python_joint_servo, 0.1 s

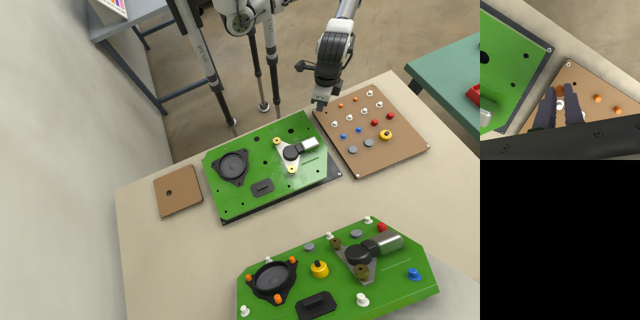R joints -84 93 82 128 83 94 91, 594 124 67, 1 0 -100, -69 72 -1, 12. Torso joints 627. Base. Camera 964 -179 705, -44 -2 -90, 37 91 -20
arm.servo_j([-1.460, 1.618, 1.440, 2.237, 1.455, 1.638, 1.590])
arm.gripper.move(0.012)
torso.move(0.627)
base.move(0.000, 0.000, 0.000)

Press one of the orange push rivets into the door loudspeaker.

arm.servo_j([-1.344, 1.657, 1.398, 2.261, 1.394, 1.643, 1.445])
arm.gripper.move(0.000)
